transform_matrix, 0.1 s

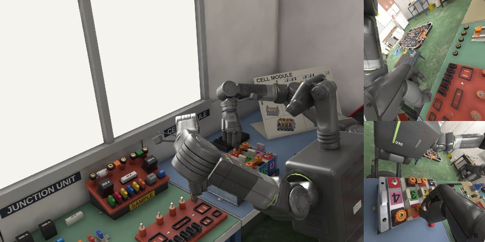R 443 -24 987, 0 0 -100, -74 67 0, 1, tips 14 35 124, 16 58 125, 6 43 74, -10 40 66, -21 39 59. L 328 331 1005, 0 0 -100, 83 -56 0, 20, tips 15 -22 124, 15 -71 126, 7 -43 74, -10 -40 66, -22 -39 59. Base. Camera -412 1020 1724, 68 -61 -41, -69 -72 -8
right matrix: -0.670 -0.743 0.002 0.443 -0.743 0.670 -0.004 -0.024 0.002 -0.004 -1.000 0.987; gripper: 0.001; thumb: 0.014 0.035 0.124; index: 0.016 0.058 0.125; middle: 0.006 0.043 0.074; ring: -0.010 0.040 0.066; little: -0.021 0.039 0.059
left matrix: 0.565 0.825 -0.002 0.328 0.825 -0.565 -0.002 0.331 -0.003 0.000 -1.000 1.005; gripper: 0.020; thumb: 0.015 -0.022 0.124; index: 0.015 -0.071 0.126; middle: 0.007 -0.043 0.074; ring: -0.010 -0.040 0.066; little: -0.022 -0.039 0.059
base: 0.000 0.000 0.000

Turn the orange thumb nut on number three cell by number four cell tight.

right matrix: -0.952 -0.305 -0.001 0.444 -0.305 0.952 -0.006 -0.025 0.003 -0.005 -1.000 0.982; gripper: 0.000; thumb: 0.015 0.035 0.124; index: 0.016 0.058 0.126
left matrix: 0.565 0.825 -0.001 0.328 0.825 -0.565 -0.002 0.331 -0.002 0.000 -1.000 1.005; index: 0.015 -0.072 0.126; little: -0.021 -0.039 0.059
